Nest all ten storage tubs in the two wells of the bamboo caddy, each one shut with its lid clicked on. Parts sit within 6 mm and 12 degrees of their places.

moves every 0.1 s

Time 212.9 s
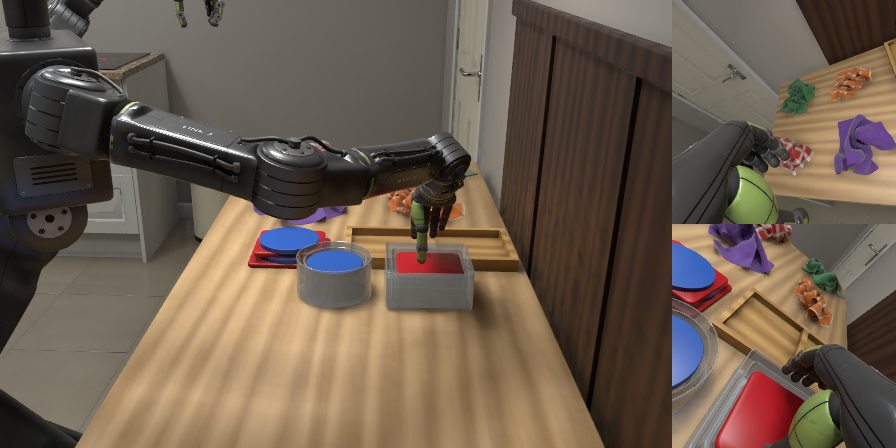C521 R540622538497600503506497600084t515497625i521597625m504596626r487598622l472597606e484567466 L425535657500600500410500456055t515488624i521418626m504418625r488417622l473416609e347537661

R461499524t501476490m500525490r500521492l499521485
R454498529t499485492
R451498531500500500500r500508495
R450498532t500497498
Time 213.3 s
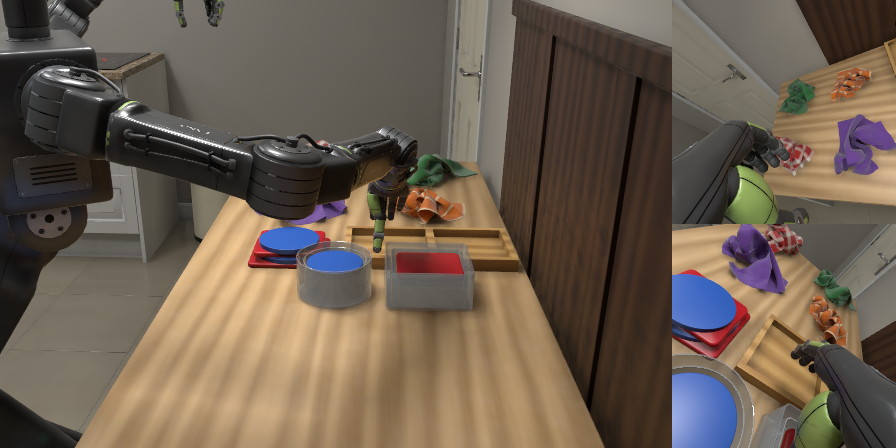C521 R521622550497600502506498600096t515473615i521620615m504621616r487619614l472616593e484566463 L425535657500600500410500456055t515488624i521418626m504418625r488417622l473416609e347537661

R450498532500500500500l500502498e503496508
R450498532e504495512
R450498532
R451498531
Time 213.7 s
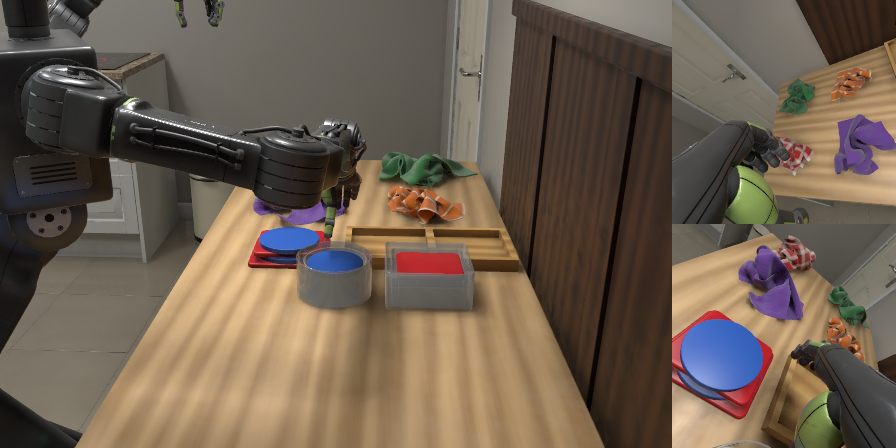C521 R497622567498600502506498600096t515473614i521621615m504621616r487622612l472617593e485565468 L425535657500600500410500456055t515488624i521418626m504418625r488417622l473416609e347536661

R451499531
R454505529
R459513525
R472518517e499511521
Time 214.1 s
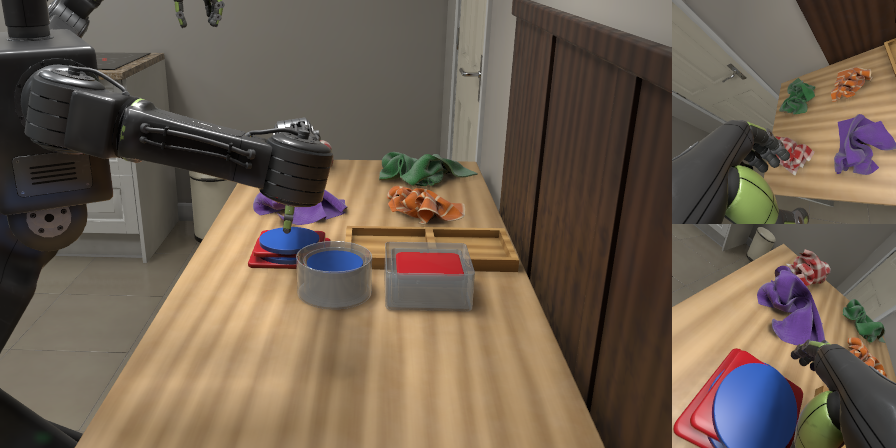C521 R478626580497600501506499600096t515473614i521621615m504621616r487622612l472617593e486568479 L425535657500600500410500456055t515488624i521418626m504418625r488417622l473416609e347536661

R487520508
R496514501
hold
hold
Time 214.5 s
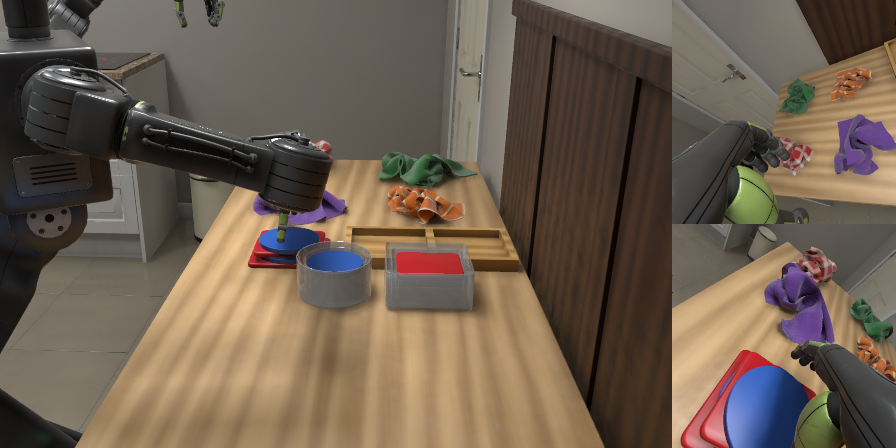C521 R477631581497600502506499600096t515473614i521621615m504621616r487622612l472617593e485571482 L425535657500600500410500456055t515488624i521418626m504418625r488417622l473416609e347536661

hold
R501506501
R502514503
R501516501499500500500
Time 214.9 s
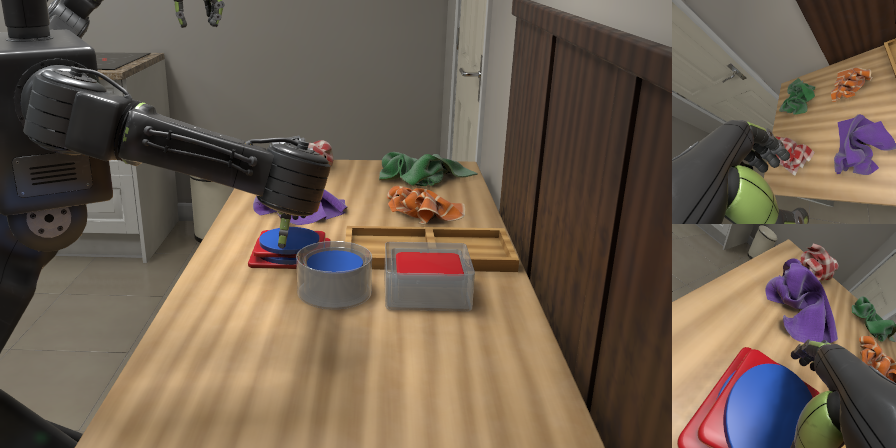C521 R477634582497600502506499600096t515473614i521621615m504621616r487622612l472617593e485573483 L425535657500600500410500456055t515488624i521418626m504418625r488417622l473416609e347536661

R500514499t500503502i500495504m500495504r500496503l500494505
R500508499t500506503
R499503499i500495504r500496503
Ri500495503m500495503r500496503
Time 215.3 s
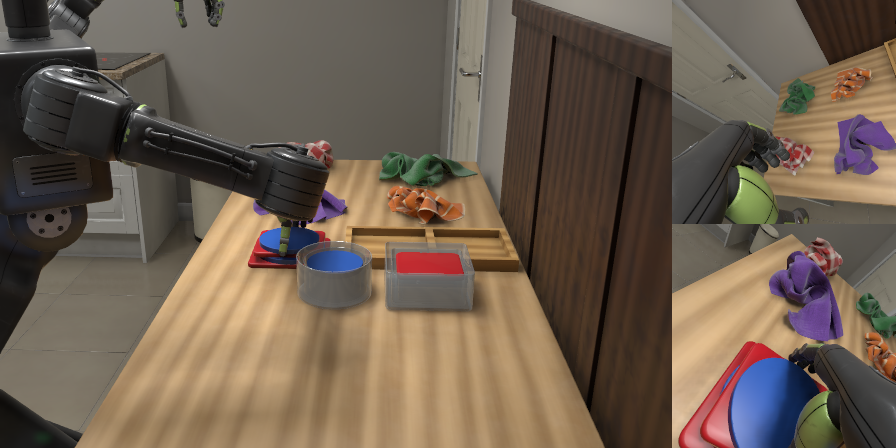C521 R477639582497600501506500600096t515478617i521616619m504617620r487618615l473609599e484575484 L425535657500600500410500456055t515488624i521418626m504418625r488417622l473416609e347536661

Rr500496503
Rt500501501
Rt500501500i500497501m500499500r500493504l499498502
Rt500505502i500495502m500499500
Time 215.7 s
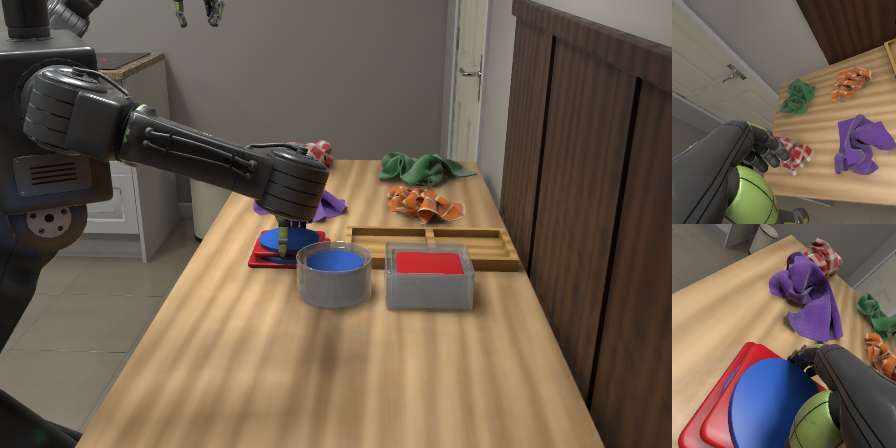C521 R477638582497600501506499600096t515478618i521613620m504615621r488613618l472608600e484575484 L425535657500600500410500456055t515488624i521418626m504418625r488417622l473416609e347536661

Rm500498500
Rt500507502i500494502m500496501r500499500l500498501
Rt499506502l500498501
R500499499i499494503
R500497499t498504502i499493503
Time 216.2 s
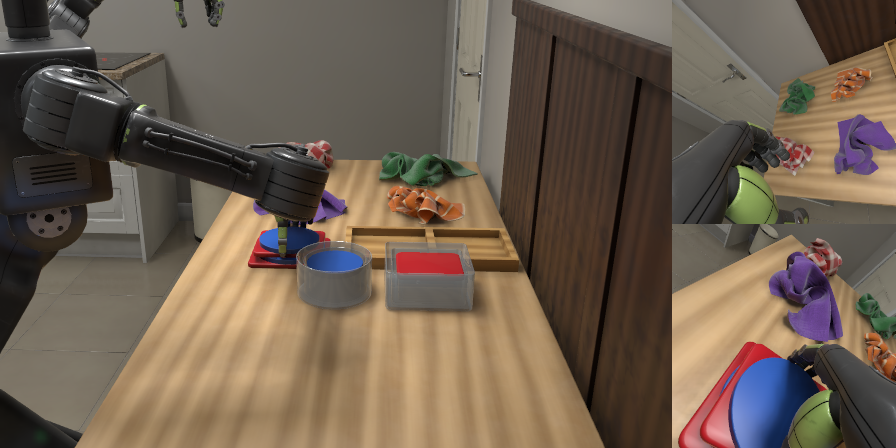C521 R477638582497600501506499600096t516481619i521614620m504615621r487612619l472604602e484575484 L425535657500600500410500456055t515488624i521418626m504418625r488417622l473416609e347536661

R500491498
R500484497
R504474492t499502500i500496502r501500500
R509466482500499500500t500501500m500498501
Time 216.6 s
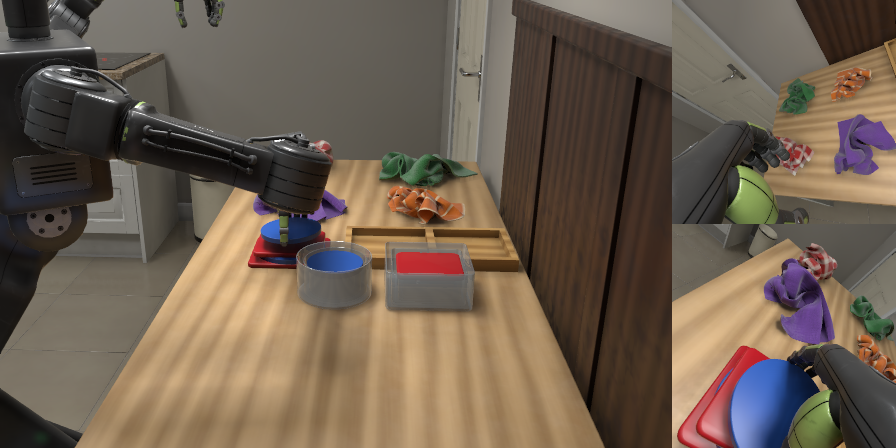C521 R479630580497600501506499600096t515480619i521613621m504614621r488612619l472604602e485572482 L425535657500600500410500456055t515488624i521418626m504418625r488417622l473416609e347536661

R516466470500498500500t500500499i500497501
R523477458500497500500t500499500m500499501r500499500e499481459
R528487451500496500500r499500500e495484456
R529495448500496500500t500502501m500499500
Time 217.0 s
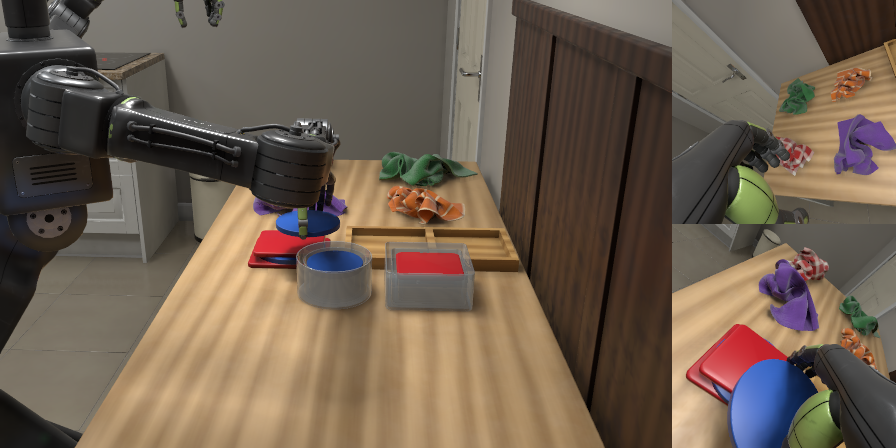C521 R488621564498600501502499600096t515477618i521612621m504614622r488611619l472604602e485564465 L425535657500600500410500456055t515488624i521418626m504418625r488417622l473416609e347537661

R528500449499497500500r500501500
R528503451499497500500t500502500i499499501
R523507460500497500500t500501500
R515510473500498500500
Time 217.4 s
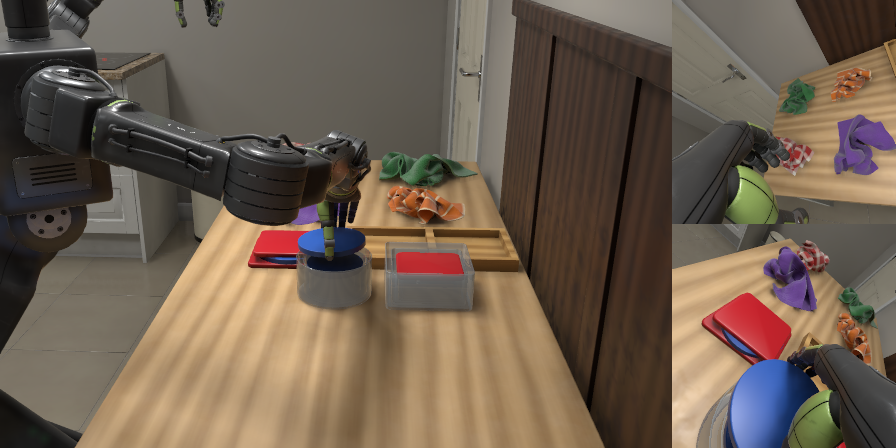C521 R500623542497600501497499600096t515478618i521613621m504614621r488612619l472604602e479563450 L425535657500600500410500456055t515488624i521418626m504418625r488417622l473416609e347537661

R509509485m500498501
R503504494
Rt499501500
hold
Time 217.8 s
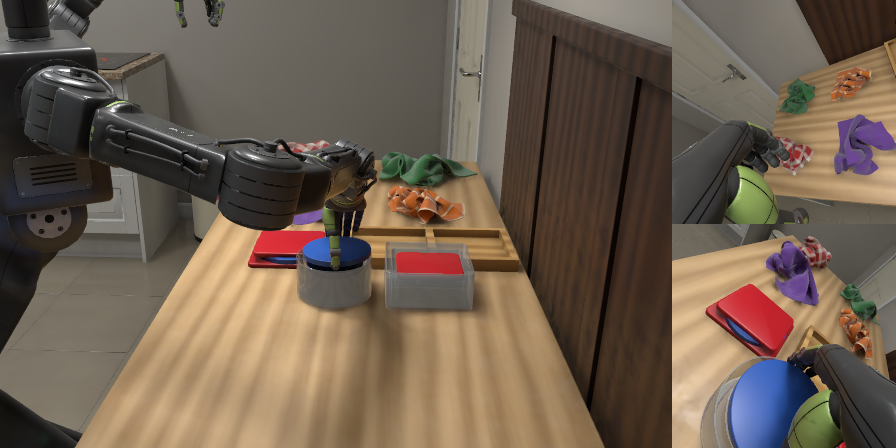C521 R501625540497600501497499600096t515478618i521613621m504614622r488612619l472604602e478564448 L425535657500600500410500456055t515488624i521418626m504418625r488417622l473416609e347537661

Rt499500500m500499500
R499499499501500501500
R498500499502500502500
R498501499502500502500
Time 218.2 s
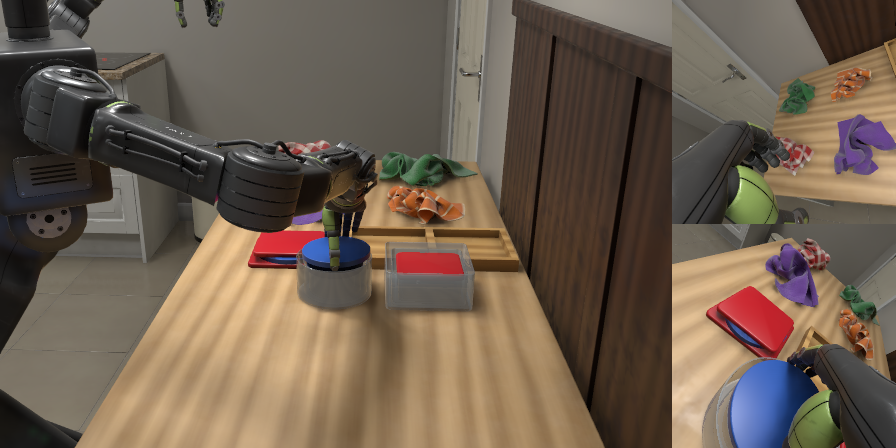C521 R501626540495600502497498600096t515478617i521613621m504614622r488612619l472604602e477564447 L425535657500600500410500456055t515488624i521418626m504418625r488417622l473416609e347537661

Ri500498500
R499499500501500501500t499500500i500499500
Rt500501500i500501500m500501500
R499499499500500500500t501498499i500503499m500502499r500502499l500502499
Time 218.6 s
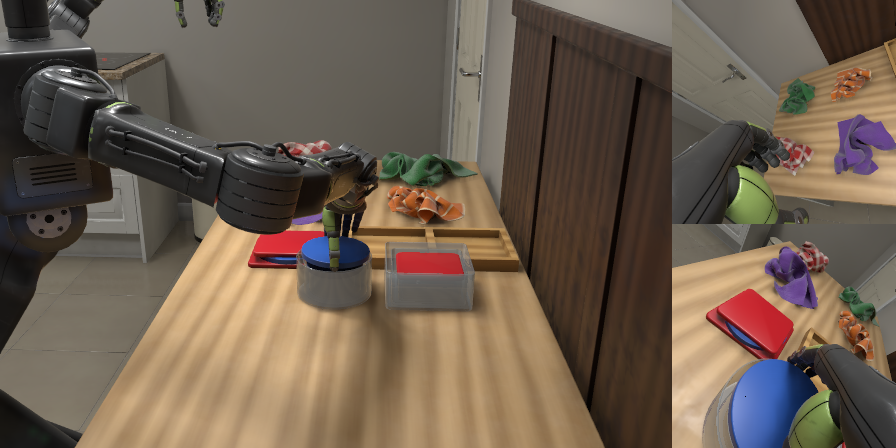C521 R500626540494600504497496600096t515478617i521614621m504614622r488612619l472604602e477565447 L425535657500600500410500456055t515488624i521418626m504418625r488417622l473416609e347537661

R499499499t500496498i500504498m500505497r500505497l500505497
R499498499t500493496i500506495m500506495r500508495l500509494
R499497499t499498498i500504496l500509493
R500495498500500499500t500500499i500504496m500502498r500504497l500507494
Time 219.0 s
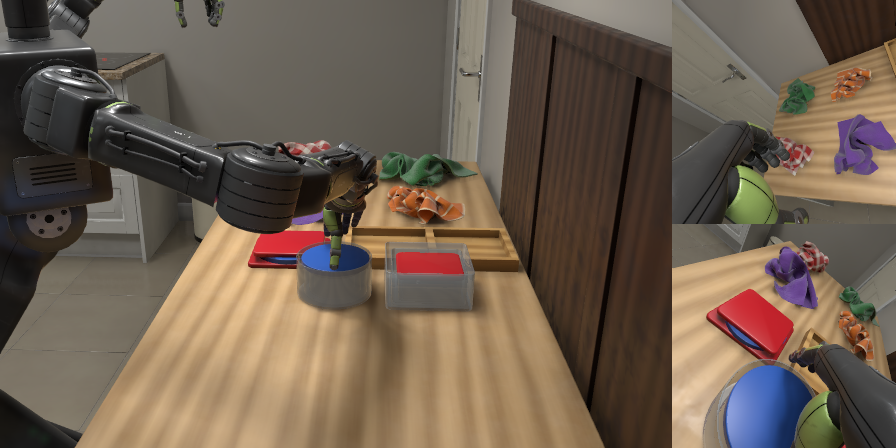C521 R500625540495600503497497600096t515473614i521617619m504620617r488620614l472614595e477565447 L425535657500600500410500456055t515488624i521418626m504418625r488417622l473416609e347537661

R500492496498500498500t500502501i500503496
R500492495498500497500t501506504i500486507m500488508r500487508l500489508
Rt501512507i500488507r500488508l500489508
Rt500512507i500487507m500487507r500487507l500489508
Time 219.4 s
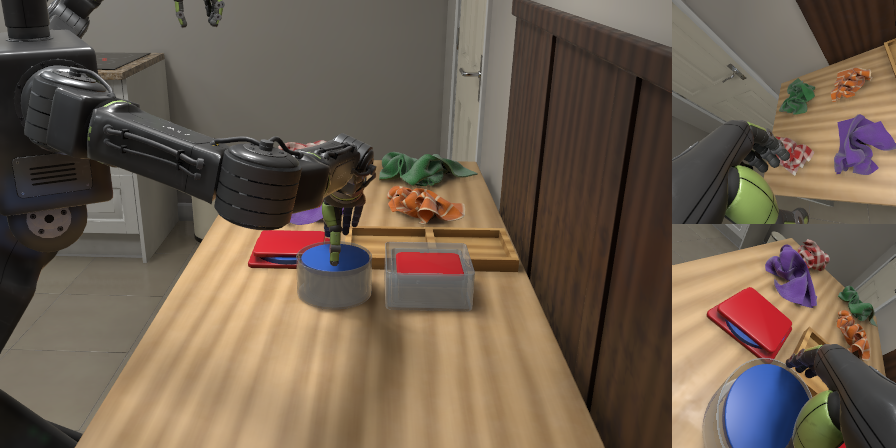C521 R501623539497600501497499600096t515478618i521609623m504612623r488612620l472606601e477563446 L425535657500600500410500456055t515488624i521418626m504418625r488417622l473416609e347537661

Rt500509505i500487503m500487503r500486502l501490505
Rt500506503m500487501r500487501l500496502
Rt500513502m500488500r500489500l500494503
Rt500512502i500496500m500496500r500496500l500499501
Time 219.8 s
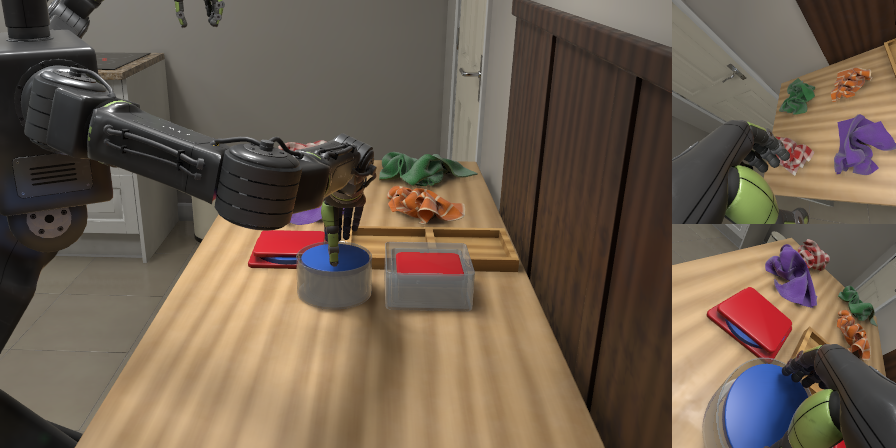C521 R501623539497600501497499600087t515493624i521596626m504595625r488595622l472597606e477563446 L425535657500600500410500456055t515488624i521418626m504418625r488417622l473416609e347537661

Rt500507501m500497500r500498500
Rt500504500l500498501
Rt500503501m500498500
R499501499t500503500
R500505499t500510501i500495500m500497500
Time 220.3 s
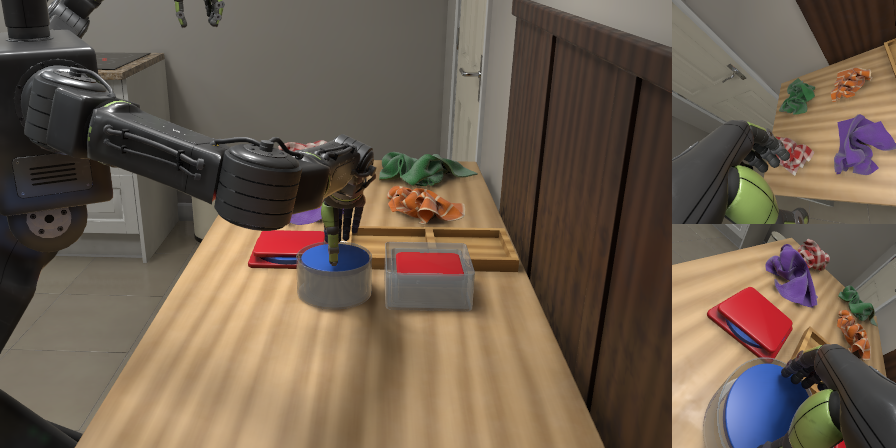C521 R501624538497600501497499600078t515501625i521593626m504593625r488594622l472595607e477563446 L425535657500600500410500456055t515488624i521418626m504418625r488417622l473416609e347537661

R500509499t500501500i501500500m500499500
R499510500t500507500i500496500m500497500
R499510500t500495499i500503500m500501500e501502503
R499514499500500501500t500496499m500503500e501502503
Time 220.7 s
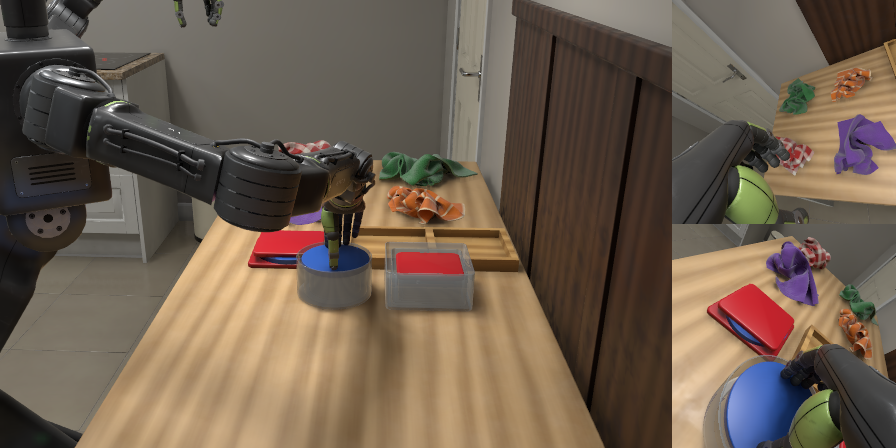C521 R501626539498600502497498600073t515502625i521592626m504590625r488594622l472595607e477564447 L424535657500600500410500456055t515488624i521418626m504418625r488417622l473416609e347536661

R499516498t500496499
R499518497m500506501
R499518496t500498500m500508502
hold
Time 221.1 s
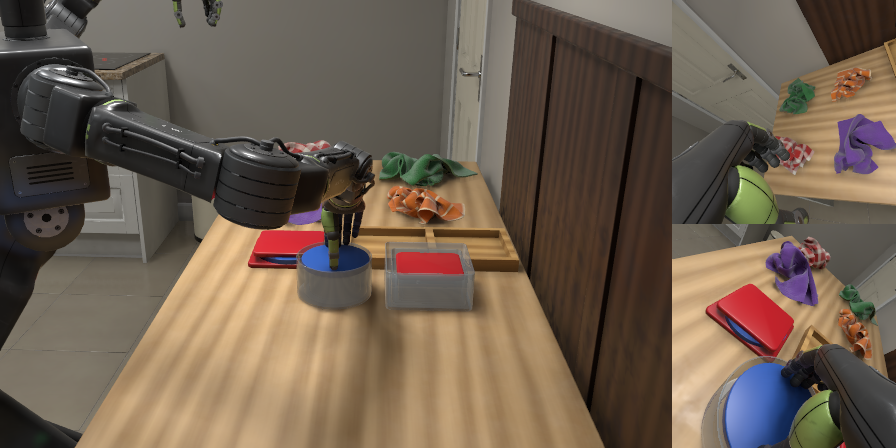C521 R501626540498600502497498600076t515500624i521593626m504588624r488594622l472595607e478564448 L424535657500600500410500456055t515488624i521418626m504418625r488417622l473416609e347536661

Rm500510502
Ri500500499m500511501
Rm500512502
R499513495m499513502
R499502495m499514502
R499495496m499514501
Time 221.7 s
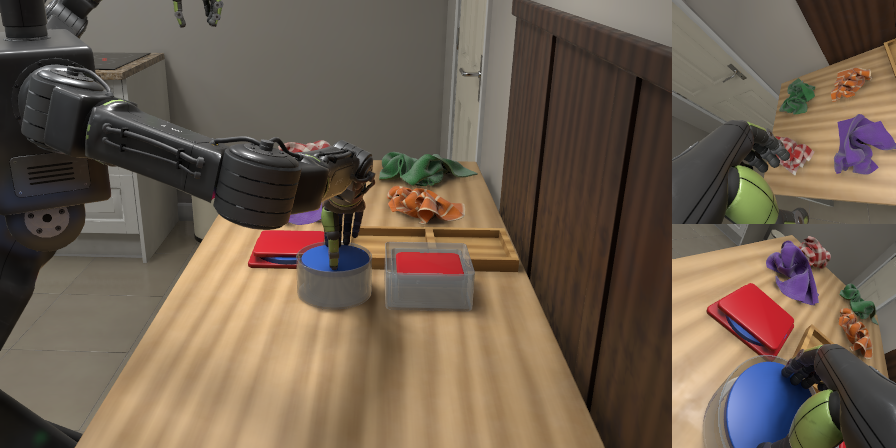C521 R501626539498600501497499600075t515502624i521593625m504591625r488594622l472595607e477564447 L424535657500600500410500456055t515488624i521418626m504418625r488417622l473416609e347536661

R500490498m500510500
R497489504t500489499i500511500m500510499r500511500l500508496
R491493512500501499500t500481495i500523493m500514494r500517496l500518489
R485496524500502499500t500479492i500524490m500516491r500520493l500522485
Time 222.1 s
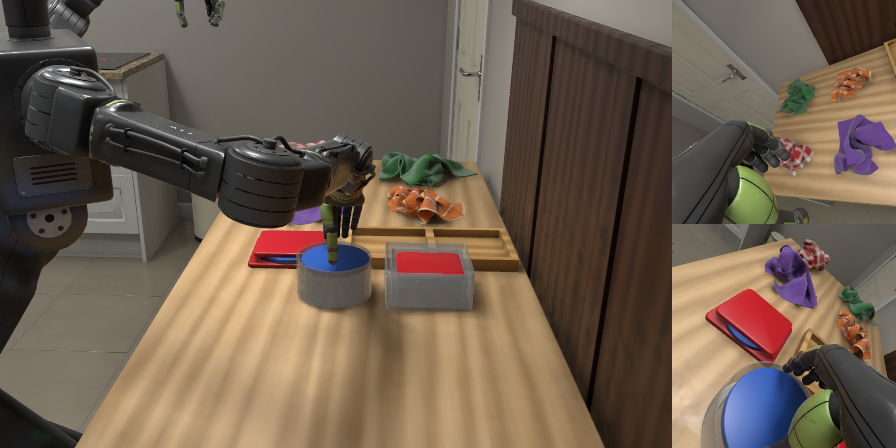C521 R499623541497600501498499600096t515489623i521606624m504610625r488604621l472601604e478563448 L425535657500600500410500456055t515488624i521418626m504418625r488417622l473416609e347536661

R479498537501502500500t504483491
R476499544500503500500t501490494i500505495m500507495r500510494e514501533
R473498548500503500500t499495497i500504497r500507496e515499540
R472497550501503500500
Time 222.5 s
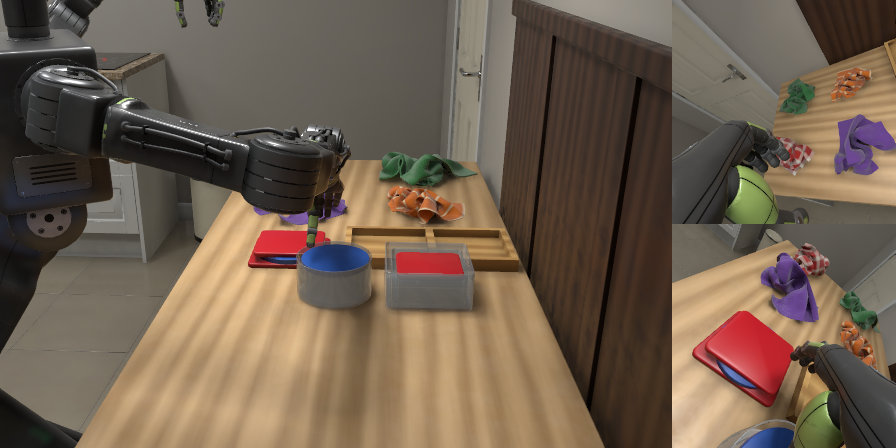C521 R490623560497600501501499600096t517473615i521619616m504621616r488619613l472617592e484564462 L425535657500600500410500456055t515488624i521418626m504418625r488417622l473416609e347537661

R471498550501503500500
R474505545501503500500t500500499
R478517538501503500500t500500499
R485524525
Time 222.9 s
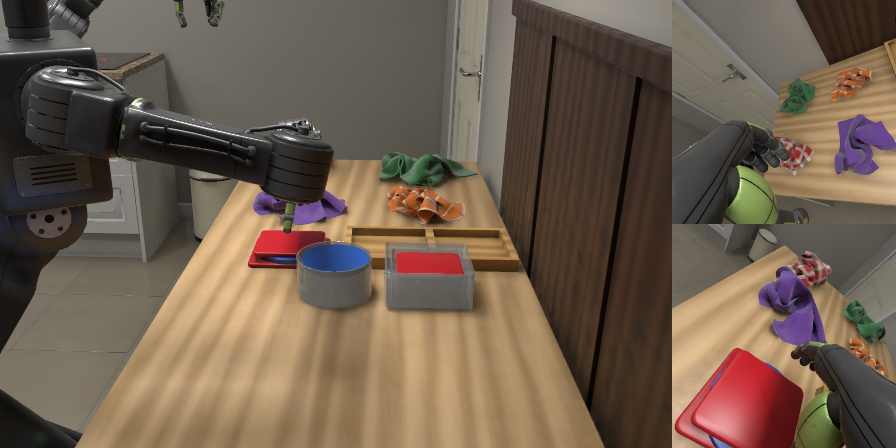C521 R479626580497600501505499600096t515473614i521621615m504622616r488621612l472618592e486568481 L425535657500600500410500456055t515488624i521418626m504418625r488417622l473416609e347537661

R493524511500501500500
R498518502
hold
R499501498
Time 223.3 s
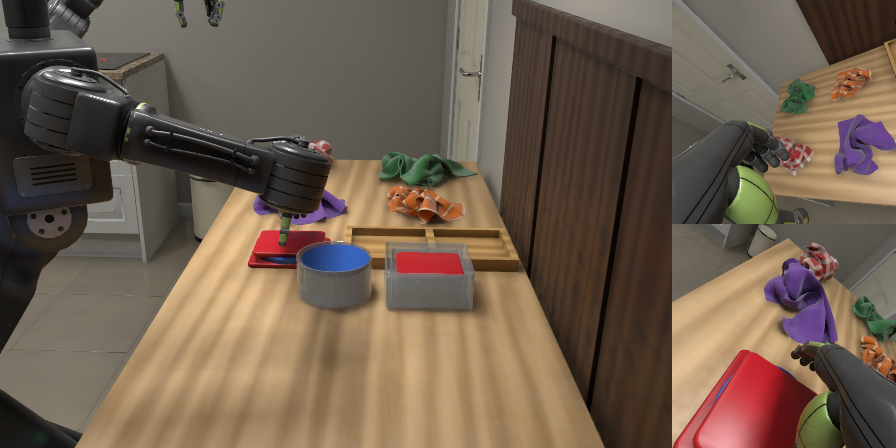C521 R477634584497600501506499600096t515473614i521621615m504622616r488621612l472618592e485573485 L425535657500600500410500456055t515488624i521418626m504418625r488417622l473416609e347537661

hold
hold
R500506499
R500512499
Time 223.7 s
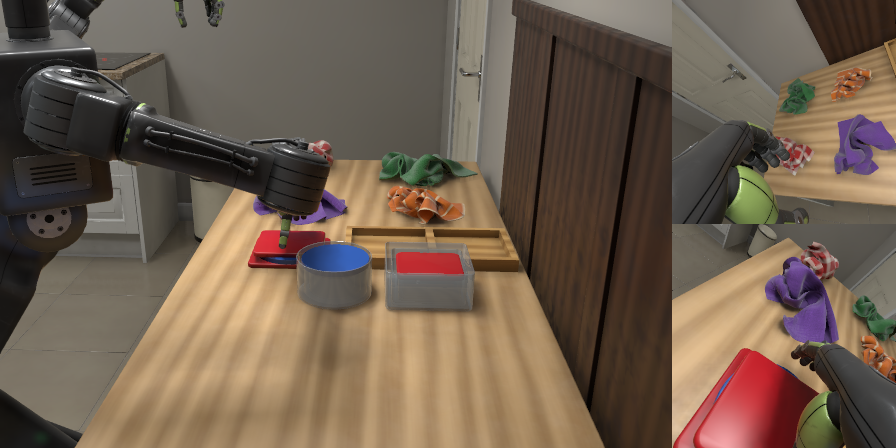C521 R477636584497600501506499600096t515473614i521621615m504622616r488621612l472618592e485574485 L425535657500600500410500456055t515488624i521418626m504418625r488417622l473416609e347537661

R499514499
R499512499500501500500t500502502i500493505m500494504r500495503l500495504e498504502
R499508499t500505504
R500503499t500505503i500492504m500494503r500496503l500495504
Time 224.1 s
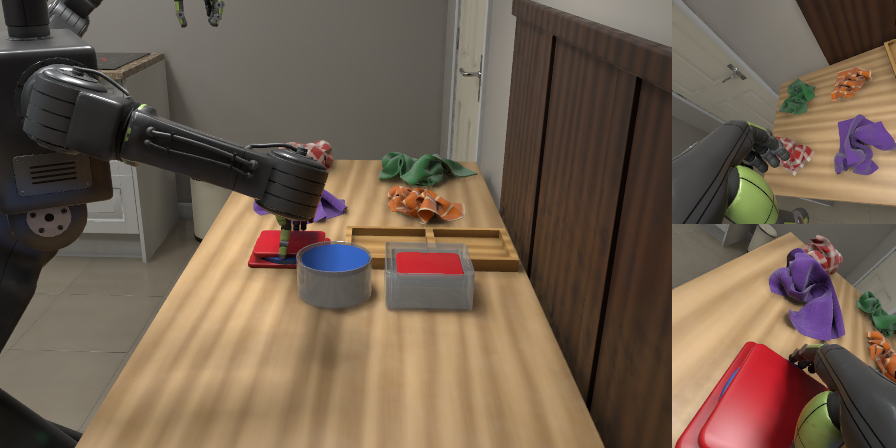C521 R477641584497600501507499600096t515476617i521615619m504617619r488617615l472613596e484576486 L425535657500600500410500456055t515488624i521418626m504418625r488417622l473416609e347536661

Ri500496502m500495503r500496503l500497502
Rt500502501i500496502m500499500r500492505l500494505
Rt500504501i500494502m500499500
Rt500505502i500493503r500499500
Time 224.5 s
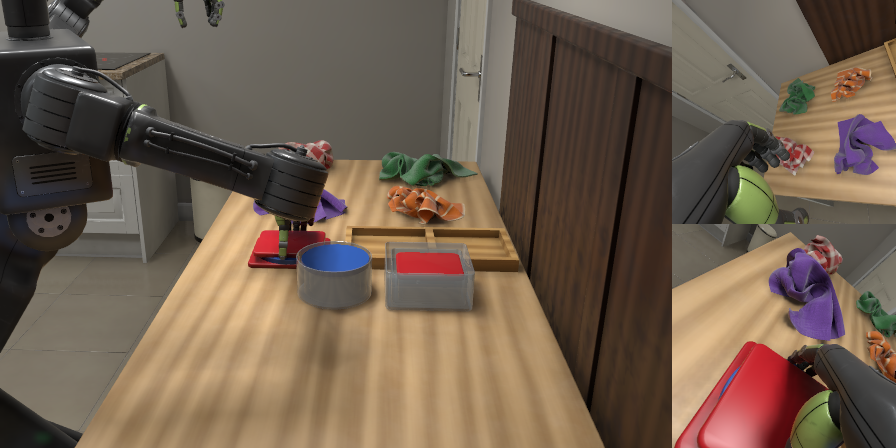C521 R477641584497600501507499600096t516477617i521613620m504615620r488613618l472608600e484576486 L425535657500600500410500456055t515488624i521418626m504418625r488417622l473416609e347536661

Rt499507502i500492503m500496501r500499500l500496503
hold
Rr500499500
R499498498
R499495498
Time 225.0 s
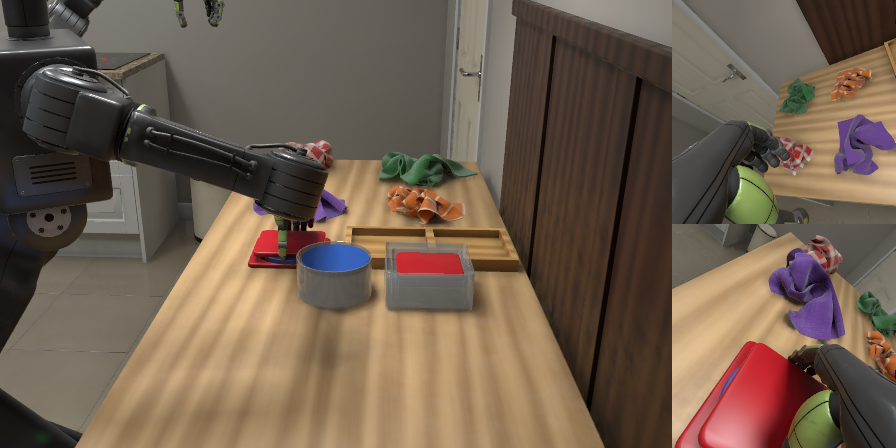C521 R477641583497600501507499600096t515479618i521614620m504615620r488614617l472604602e484576485 L425535657500600500410500456055t515488624i521418626m504418625r488417622l473416609e347536661

R500487498
R502477497
R511466492
R521459485
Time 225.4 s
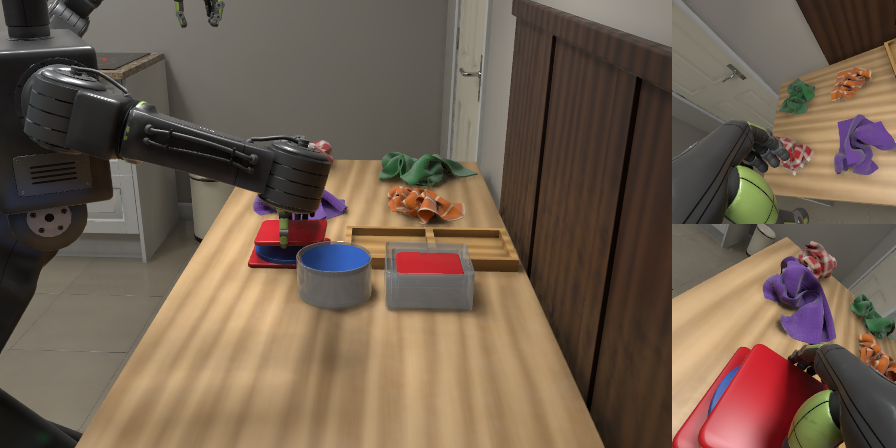C521 R479632582497600501507499600096t515479618i521614620m504614620r488614617l472604602e486571483 L425535657500600500410500456055t515488624i521418626m504418625r488417622l473416609e347536661

R534466475500500499500
R545478468
R550491464499499500500
R553497464t498504501m501497501
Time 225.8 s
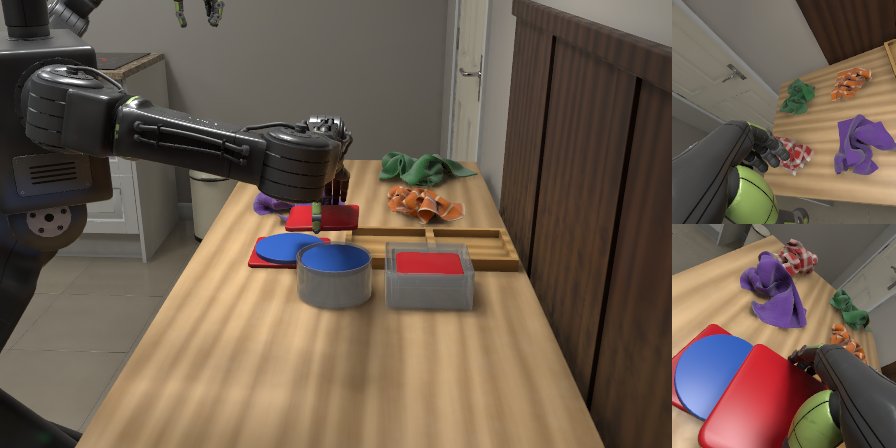C521 R497621569498600501507499600096t515479618i521614620m504614620r488614617l472604602e486565471 L425535657500600500410500456055t515488624i521418626m504418625r488417622l473416609e347536661

R553500464e497498483
R553500464e497498486
R552499464
R551500464500499500500
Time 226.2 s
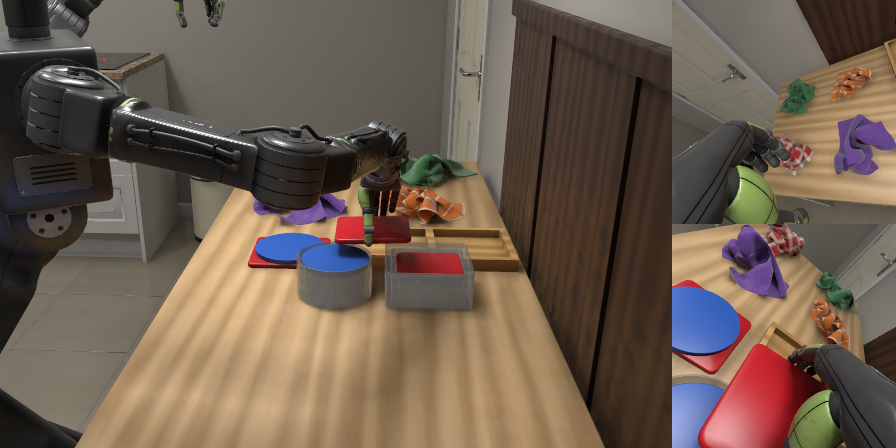C521 R521621553498600501507499600096t515479618i521614620m504614620r488614617l472604602e485564465 L425535657500600500410500456055t515488624i521418626m504418625r488417622l473416609e347537661

R550503465
R547505468
R535508476
R522510484
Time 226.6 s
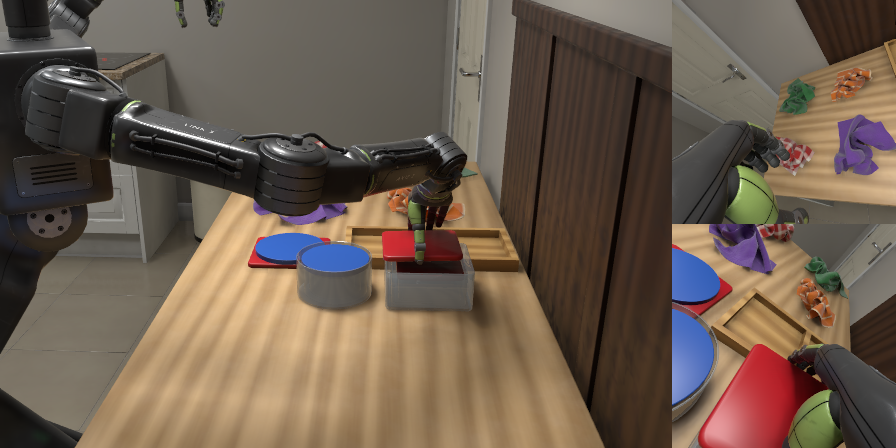C521 R540624539497600501506499600096t515479618i521614620m504614620r488614617l472604602e485567469 L425535657500600500410500456055t515488624i521418626m504418625r488417622l473416609e347536661

R509507492
hold
R499499499
hold
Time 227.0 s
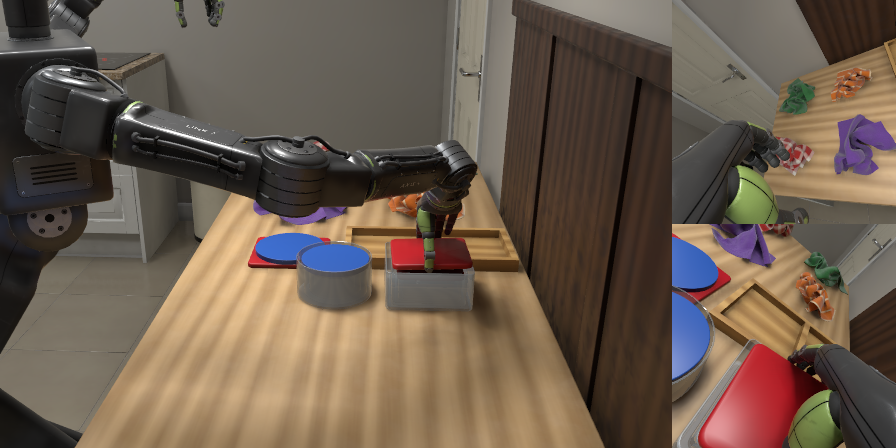C521 R543626537498600501506499600096t515479618i521614620m504614620r488614617l472604602e485568470 L425535657500600500410500456055t515488624i521418626m504418625r488417622l473416609e347536661

hold
R498499499501501502500
R496498498503501503500
R496498497
